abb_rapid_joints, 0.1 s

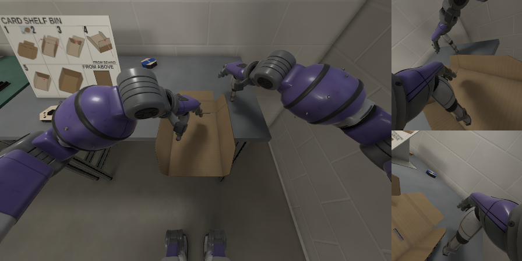R joints 86 46 -60 106 37 -55 41, 616 -125 944, 30 10 -95, 89 32 31, 96, tips 15 -12 123, 21 106 124, 4 107 125, -12 107 122. L joints 77 35 -56 132 42 -88 41, 431 20 932, 3 -1 -100, -82 57 -3, 96, tips 15 12 123, 21 -106 124, 4 -106 126, -12 -107 122. Torso joints 407. Base. Head 0 55. Camera 167 0 1276, 57 0 -82, 0 -100 0
T_ROB_R: MoveAbsJ [85.6,46.4,-60.5,106.4,37.1,-54.8,40.5], vmax, fine, tool0;
T_ROB_R: g_MoveTo 96.0;
T_ROB_R: Set_thumb [15.3,-12.0,122.7];
T_ROB_R: Set_index [21.2,105.8,124.2];
T_ROB_R: Set_middle [3.7,106.6,125.3];
T_ROB_R: Set_ring [-12.5,106.8,121.6];
T_ROB_L: MoveAbsJ [77.3,34.7,-55.7,131.8,41.6,-88.4,40.8], vmax, fine, tool0;
T_ROB_L: g_MoveTo 96.0;
T_ROB_L: Set_thumb [15.5,12.0,123.0];
T_ROB_L: Set_index [21.1,-105.7,124.2];
T_ROB_L: Set_middle [3.7,-106.4,125.7];
T_ROB_L: Set_ring [-12.5,-106.8,121.6];
Set_torso [406.8];
Set_base [0.0,0.0,0.0];
Set_head [0.0,55.0];

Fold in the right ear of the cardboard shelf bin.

T_ROB_R: MoveAbsJ [82.8,43.8,-59.8,99.7,30.7,-48.8,42.2], vmax, fine, tool0;
T_ROB_R: Set_thumb [15.9,-11.1,123.4];
T_ROB_R: Set_index [21.3,105.4,124.0];
T_ROB_R: Set_ring [-12.6,106.7,121.6];
T_ROB_L: MoveAbsJ [73.6,36.1,-59.4,130.3,36.9,-83.2,40.3], vmax, fine, tool0;
T_ROB_L: g_MoveTo 95.6;
T_ROB_L: Set_thumb [16.3,13.0,122.7];
T_ROB_L: Set_index [21.2,-105.4,124.0];
T_ROB_L: Set_middle [3.7,-107.1,125.4];
T_ROB_L: Set_ring [-12.6,-106.9,121.5];
Set_base [-0.1,0.1,0.0];
